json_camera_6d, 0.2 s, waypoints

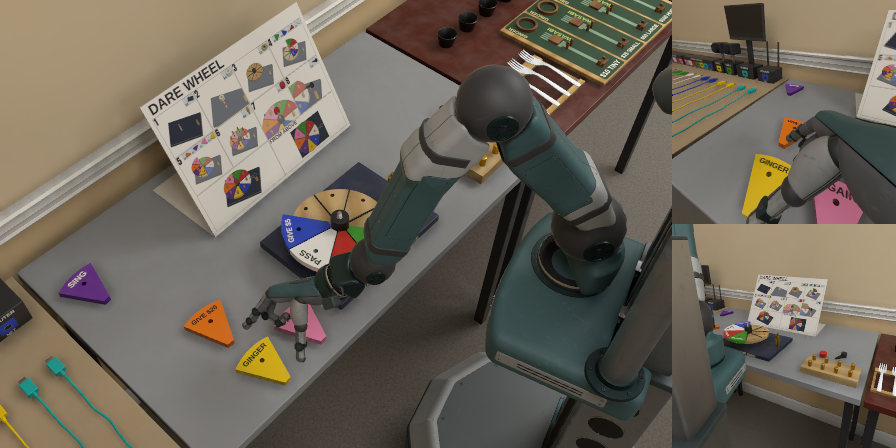R -108 198 1320, -33 90 29, -82 -42 38, 71, tips 15 -13 123, 16 104 124, 7 43 74. Base. Camera 1224, -1 -62 -78
{"arm": {"position": [-0.108, 0.198, 1.320], "rotation": [-0.467, 0.112, -0.877, -0.821, -0.422, 0.384], "gripper": 0.071, "thumb": [0.015, -0.013, 0.123], "index": [0.016, 0.104, 0.124], "middle": [0.007, 0.043, 0.074]}, "base": [0.000, 0.000, 0.000]}

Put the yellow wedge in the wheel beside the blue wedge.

{"arm": {"position": [-0.110, 0.200, 1.319], "rotation": [-0.466, 0.110, -0.878, -0.822, -0.422, 0.383], "gripper": 0.072, "thumb": [0.015, -0.013, 0.123], "index": [0.015, 0.106, 0.124], "middle": [0.007, 0.044, 0.073]}, "base": [0.000, 0.000, 0.000]}
